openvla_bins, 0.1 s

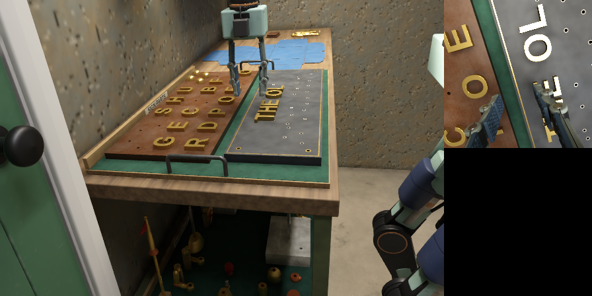R 67 -151 882, 10 88 46, 96 3 -27, 51. Base. Camera 1202, -9 -89 -46

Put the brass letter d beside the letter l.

117 135 117 128 128 129 101 128 128 128
